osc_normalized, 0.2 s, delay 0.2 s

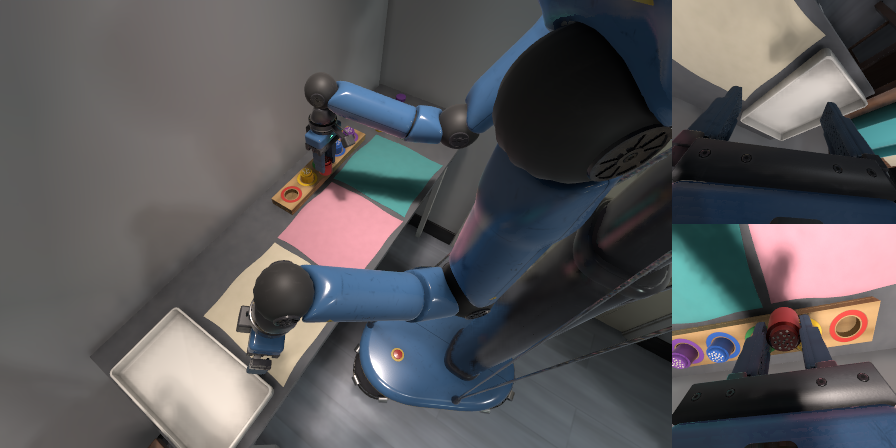R 510 -20 99, 0 0 -100, 0 100 0, 37. L 311 444 158, 27 19 -95, -56 83 0, 94. Base. Camera 107 490 748, 33 -46 -83, -82 -58 -1

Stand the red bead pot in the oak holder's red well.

[0.107, 0.205, -0.001, 0.000, 0.000, 0.000, 0.34, 0.000, 0.000, 0.000, 0.000, 0.000, 0.000, -1.00, 0.000, 0.000, 0.000]
